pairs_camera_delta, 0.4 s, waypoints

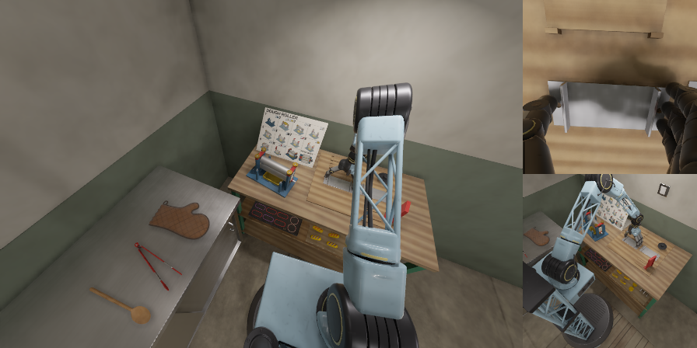R 494 36 1084, -1 61 79, 92 32 -24, 149, tips 0 -87 176, 30 85 178, 0 85 178, -30 85 178. Base. Head 17 52. Camera 1766, 1 -62 -79

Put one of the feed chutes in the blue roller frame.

position x=+0 y=+1 z=+1 rotation rx=+0.1 ry=+0.0 rz=+0.0 grip=-3 thumb thumb_x=+0 thumb_y=+2 thumb_z=+0 index index_x=+0 index_y=-2 index_z=+0 middle middle_x=+0 middle_y=-3 middle_z=+0 ring ring_x=+0 ring_y=-2 ring_z=+0 | base forward=+0 left=+0 turn_left=+0.0 | head pan=-0.1 tilt=+0.0
